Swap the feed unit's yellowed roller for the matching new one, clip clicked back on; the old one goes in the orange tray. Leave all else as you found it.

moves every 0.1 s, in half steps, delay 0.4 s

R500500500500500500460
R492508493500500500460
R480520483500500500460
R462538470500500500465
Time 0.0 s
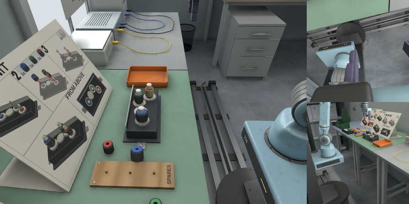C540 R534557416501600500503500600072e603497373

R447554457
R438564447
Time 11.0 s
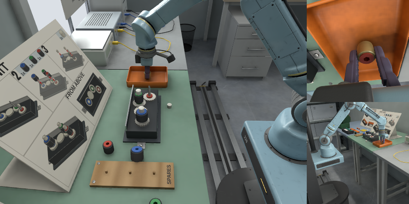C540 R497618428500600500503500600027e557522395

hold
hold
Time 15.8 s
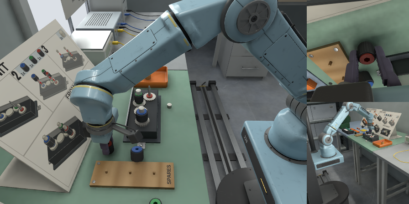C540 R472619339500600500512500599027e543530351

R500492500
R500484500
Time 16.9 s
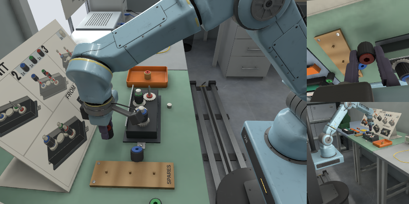C540 R473604342499600500511500599027e549523353

R549482585500496500500
R550482584500496500500
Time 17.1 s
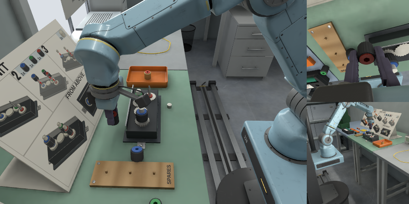C540 R478598349499600500510500600027e555518357

R550486581500494500500
R544496575
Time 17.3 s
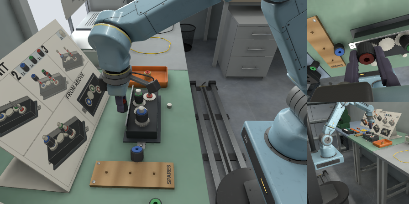C540 R483595358499600500507500600027e560514361

R537508564501496498500
R525520540
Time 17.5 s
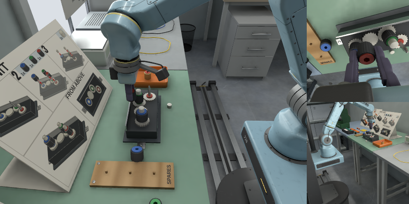C540 R489593367499600500506500600027e565511365

R512524519
R503516507
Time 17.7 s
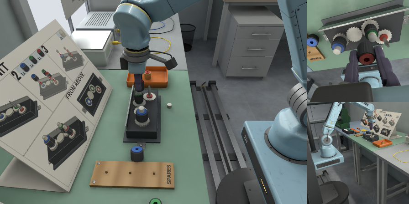C540 R494591376499600500504501600027e569508369

R501506503
hold
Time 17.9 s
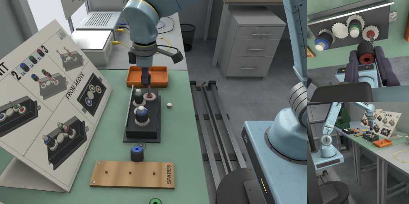C540 R498592383500600500502500600027e572507371

hold
hold
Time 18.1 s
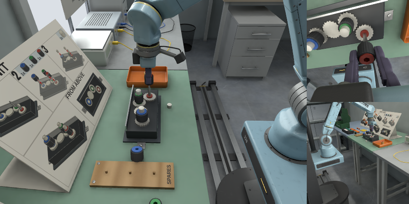C540 R500595386500600500502500600027e572507372

R498504499
R498506499
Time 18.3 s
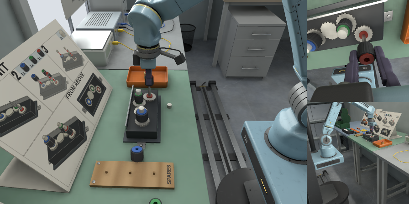C540 R500596386500600500502500600027e572507372

R500510500
R500510500
R500512500
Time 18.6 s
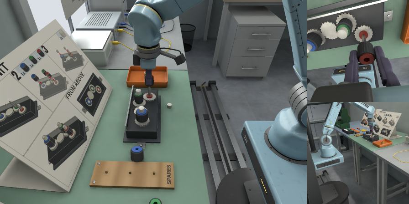C540 R500596386500600500502500600027e572507372

R500512500
R500510500
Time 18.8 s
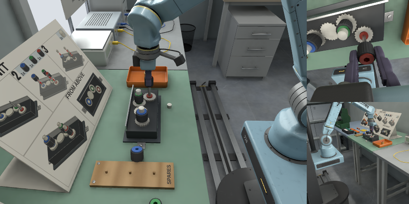C540 R500596386500600500502500600027e571507372

R500510500
R500512500
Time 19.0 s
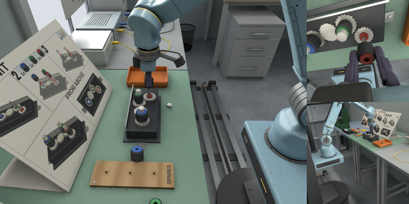C540 R500598386500600500502500600027e571508372

R500512500
R500510500
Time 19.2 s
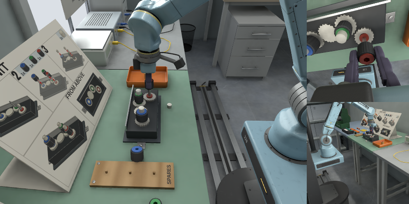C540 R500599386500600500502500600027e570508372

R500510500
R500512500
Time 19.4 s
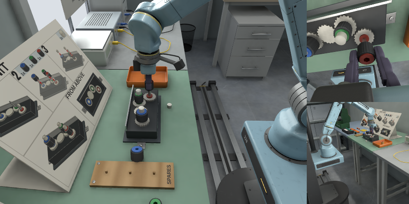C540 R500600386500600500502500600027e570508372

R500512500
R500512500
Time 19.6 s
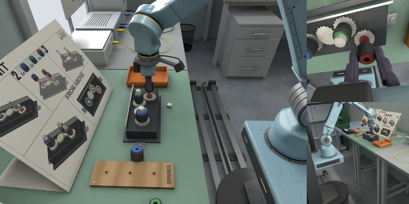C540 R500602386500600500502500600027e569509373

R500510500
R500510500
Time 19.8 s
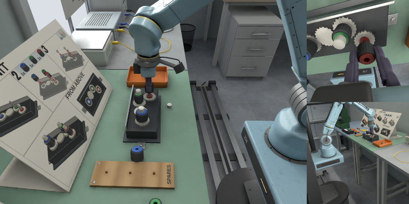C540 R500603386500600500502500600027e569509373

R500510500
R500510500
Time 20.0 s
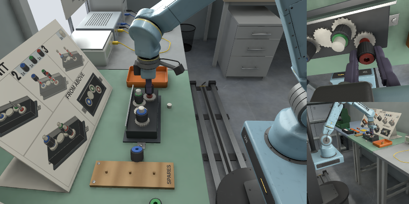C540 R500604386500600500502500600027e568509373

hold
hold
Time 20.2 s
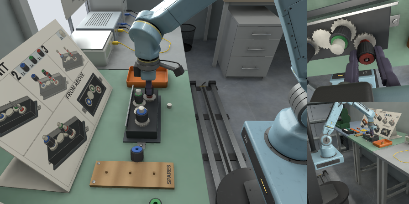C540 R500605386500600500502500600027e567510373

R500502500500500500510
hold
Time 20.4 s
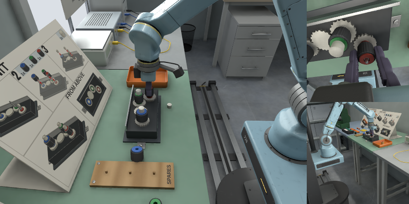C540 R500606386500600500502500600027e567510373

hold
hold
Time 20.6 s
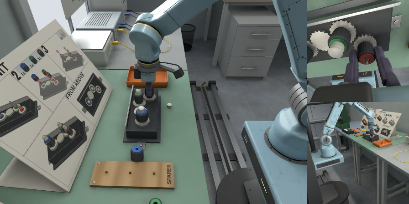C540 R500607386500600500502500600027e567510373

R500498500
R499494497
